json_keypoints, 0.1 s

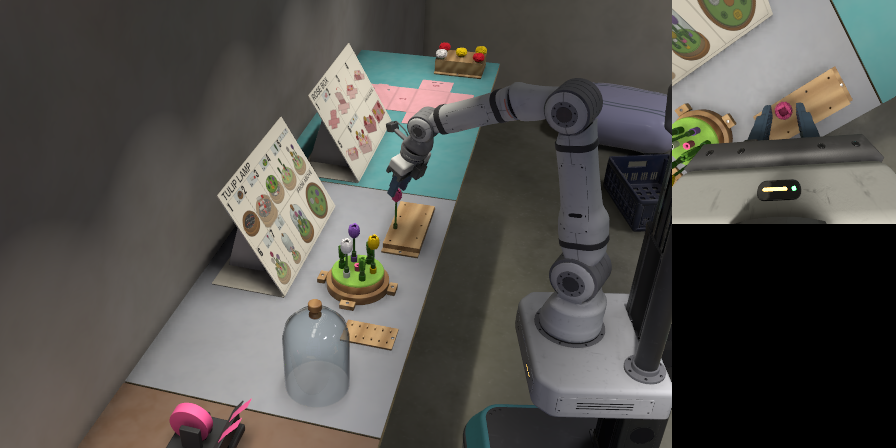R 474 -284 145, 26 -23 -94, -65 -76 0, 34. Camera 546 1463 1209, 4 -83 -56, -100 -4 -1
{"arm": {"points": [442.7, -257.3, 257.3, 491.9, -264.0, 144.8, 456.5, -305.0, 144.7]}}

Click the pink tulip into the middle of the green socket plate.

{"arm": {"points": [442.8, -257.3, 244.1, 492.0, -264.1, 131.6, 456.7, -305.0, 131.6]}}
